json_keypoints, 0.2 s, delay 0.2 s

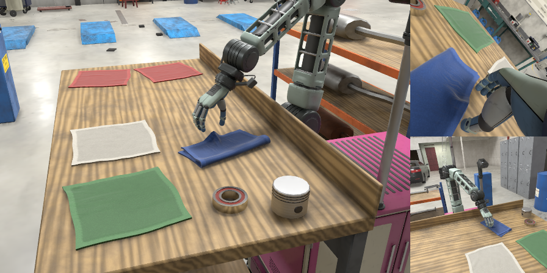R 636 101 936, 0 -1 -100, 96 27 0, 53, tips 12 6 105, 18 72 105, 3 72 105, -11 73 102, -23 75 92. Camera 944 1111 1410, -25 -87 -44, -96 28 -1
{"arm": {"points": [635.5, 102.1, 1056.0, 600.4, 90.9, 936.0, 671.0, 111.0, 935.9], "thumb": [12.3, 6.4, 104.6], "index": [17.8, 72.4, 105.3], "middle": [3.2, 72.3, 105.3], "ring": [-10.7, 72.9, 102.4], "little": [-23.3, 74.8, 91.6]}}

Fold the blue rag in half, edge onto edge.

{"arm": {"points": [635.3, 102.7, 1048.2, 600.1, 91.5, 928.2, 670.9, 111.8, 928.2], "thumb": [12.4, 6.5, 104.5], "index": [17.8, 72.8, 105.1], "middle": [3.3, 73.0, 105.3], "ring": [-10.7, 73.1, 102.4], "little": [-23.2, 74.8, 91.6]}}
